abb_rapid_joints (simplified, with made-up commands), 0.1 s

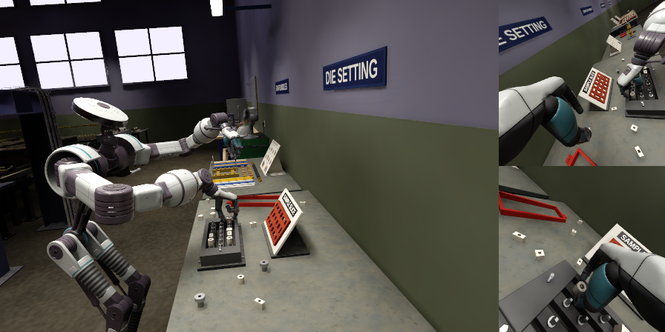R joints 112 42 -94 116 53 -57 51, 698 0 937, 4 3 -100, 83 55 5, 19, tips 21 30 153, 23 84 154, 9 55 86. L joints 97 70 -46 113 93 -67 0, 686 296 1186, 15 -13 -98, -74 64 -20, 22, tips 22 -28 154, 22 -88 155, 9 -55 93. Torso joints 433. Base. Camera 1060 -1370 1497, -17 96 -22, 98 16 -8
T_ROB_R: MoveAbsJ [112.0,41.6,-93.6,115.6,53.2,-56.9,51.3], v10, fine, tool0;
T_ROB_R: g_MoveTo 18.8;
T_ROB_R: Set_thumb [21.2,29.9,153.3];
T_ROB_R: Set_index [22.8,83.7,154.4];
T_ROB_R: Set_middle [9.0,54.6,86.3];
T_ROB_L: MoveAbsJ [97.1,70.0,-46.1,113.2,93.1,-66.6,0.4], v10, fine, tool0;
T_ROB_L: g_MoveTo 22.3;
T_ROB_L: Set_thumb [21.7,-28.4,153.6];
T_ROB_L: Set_index [22.3,-87.7,154.9];
T_ROB_L: Set_middle [8.9,-54.6,92.9];
Set_torso [432.6];
Set_base [0.0,0.0,0.0];

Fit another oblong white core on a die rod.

T_ROB_R: MoveAbsJ [114.8,41.8,-93.6,116.1,55.9,-57.6,51.0], v150, fine, tool0;
T_ROB_R: g_MoveTo 16.3;
T_ROB_R: Set_thumb [21.2,32.9,153.3];
T_ROB_R: Set_index [22.7,83.9,154.4];
T_ROB_R: Set_middle [9.0,54.6,89.2];
T_ROB_L: MoveAbsJ [97.1,68.7,-46.8,111.4,91.8,-66.8,0.4], v80, fine, tool0;
T_ROB_L: g_MoveTo 27.8;
T_ROB_L: Set_thumb [20.7,-24.4,153.5];
T_ROB_L: Set_index [21.3,-91.7,154.9];
T_ROB_L: Set_middle [8.9,-54.7,93.1];
Set_torso [430.9];
Set_base [-0.1,-0.2,0.0];
